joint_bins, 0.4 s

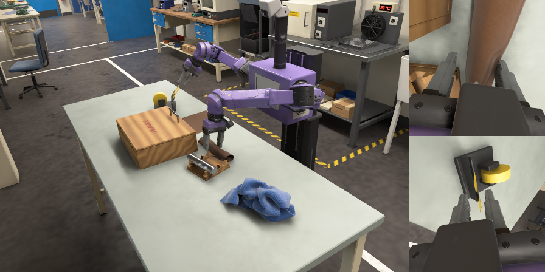R joints 151 80 60 132 -60 -116 19, 447 -335 1039, 57 -25 -79, 72 -31 62, 25. L joints 120 39 64 97 -49 -91 -8, 551 169 911, 17 1 -99, -98 -3 -17, 60. Torso joints 624. Base. Camera 1118 1264 1644, -38 -79 -48, -88 47 -8

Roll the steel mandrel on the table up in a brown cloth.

128 128 128 128 128 128 128 69 126 128 127 128 125 131 127 163 128 128 128 128
